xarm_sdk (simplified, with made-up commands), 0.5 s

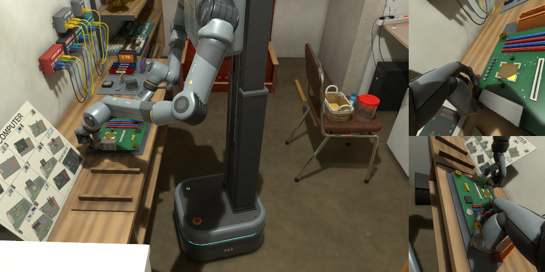R 342 -36 29, 1 -1 -100, 88 48 0, 5, tips 17 31 107, 25 62 108, 6 44 72, -13 40 64. L 557 107 29, 0 0 -100, -62 78 0, 5, tips 17 -32 107, 25 -63 109, 6 -44 70, -13 -41 62. Base. Camera 366 1248 872, -18 -78 -60, -97 23 0
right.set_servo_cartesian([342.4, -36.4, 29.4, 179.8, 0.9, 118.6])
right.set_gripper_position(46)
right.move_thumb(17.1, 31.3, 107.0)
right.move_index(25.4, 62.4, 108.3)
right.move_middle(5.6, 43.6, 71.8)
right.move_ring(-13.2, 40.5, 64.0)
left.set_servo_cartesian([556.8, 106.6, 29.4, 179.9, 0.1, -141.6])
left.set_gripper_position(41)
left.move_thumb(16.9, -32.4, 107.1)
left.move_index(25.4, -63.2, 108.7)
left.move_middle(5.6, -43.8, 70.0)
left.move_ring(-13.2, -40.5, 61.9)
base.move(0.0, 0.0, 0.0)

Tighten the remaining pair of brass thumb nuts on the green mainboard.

right.set_servo_cartesian([340.3, -37.9, 29.2, 179.9, 0.2, 70.8])
right.set_gripper_position(0)
right.move_thumb(17.3, 33.1, 106.2)
right.move_index(25.4, 59.2, 107.2)
right.move_middle(5.6, 43.6, 67.4)
right.move_ring(-13.2, 40.5, 59.3)
left.set_servo_cartesian([558.2, 102.7, 30.1, 179.9, 0.2, -188.7])
left.set_gripper_position(0)
left.move_thumb(18.0, -35.2, 105.8)
left.move_index(25.4, -58.1, 106.5)
left.move_middle(5.6, -43.8, 65.0)
left.move_ring(-13.3, -41.6, 57.9)
